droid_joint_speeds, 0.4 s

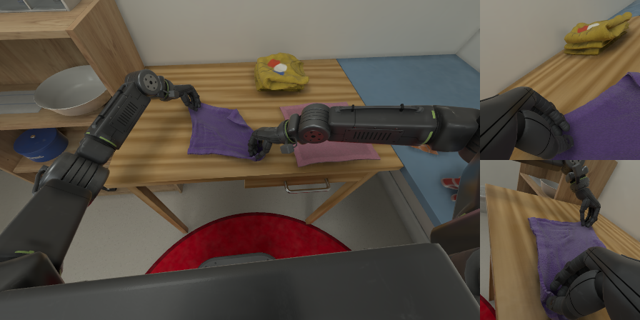R joints 84 56 -105 121 70 -31 37, 436 -85 798, -17 28 -95, 76 64 5, 6, tips 12 29 105, 18 49 105, 4 47 104, -11 53 103, -23 51 91. L joints 56 23 -45 63 70 -57 -2, 666 99 797, -7 -35 -94, -89 45 -10, 5, tips 13 -31 104, 17 -48 105, 3 -49 105, -10 -50 102, -23 -51 92. Torso joints 605. Base. Head -6 57. Camera 121 -7 1266, 54 -5 -84, -10 -100 0

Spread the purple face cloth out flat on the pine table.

[-0.01, 0.13, -0.01, 0.10, -0.01, 0.00, -0.04, 0.88, 0.000, 0.002, -0.001, 0.000, 0.000, 0.000, 0.000, 0.004, 0.003, 0.002, -0.005, -0.001, 0.000, 0.000, 0.000, 0.00, 0.00, 0.00, 0.00, 0.00, 0.00, 0.00, 0.93, 0.000, 0.000, 0.000, 0.000, 0.000, 0.000, 0.000, 0.002, 0.002, 0.000, 0.000, 0.000, 0.000, 0.000, 0.000, 0.000, 0.000, 0.000, 0.000, 0.00, 0.00]
